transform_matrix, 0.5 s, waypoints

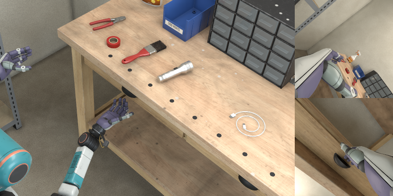R 809 64 21, 44 8 90, 90 -3 -44, 0, tips 64 96 80, 23 88 110, 5 93 116, -14 87 111, -33 77 96. L 547 305 283, 81 -58 9, -59 -81 5, 93, tips 15 10 122, 21 -103 119, 4 -105 123, -13 -106 119, -28 -101 98. Camera -121 -884 1513, 51 44 -74, 69 -72 6
right matrix: 0.005 0.899 0.438 0.809 -0.996 -0.033 0.079 0.064 0.085 -0.437 0.895 0.021; gripper: 0.000; thumb: 0.064 0.096 0.080; index: 0.023 0.088 0.110; middle: 0.005 0.093 0.116; ring: -0.014 0.087 0.111; little: -0.033 0.077 0.096
left matrix: -0.047 -0.585 0.809 0.547 0.090 -0.810 -0.580 0.305 0.995 0.046 0.090 0.283; gripper: 0.093; thumb: 0.015 0.010 0.122; index: 0.021 -0.103 0.119; middle: 0.004 -0.105 0.123; ring: -0.013 -0.106 0.119; little: -0.028 -0.101 0.098

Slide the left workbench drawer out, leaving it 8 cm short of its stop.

right matrix: 0.005 0.898 0.440 0.819 -0.996 -0.034 0.081 0.062 0.087 -0.438 0.895 0.027; middle: 0.004 0.093 0.116; ring: -0.014 0.088 0.111
left matrix: -0.047 -0.586 0.809 0.547 0.090 -0.809 -0.581 0.305 0.995 0.046 0.090 0.284
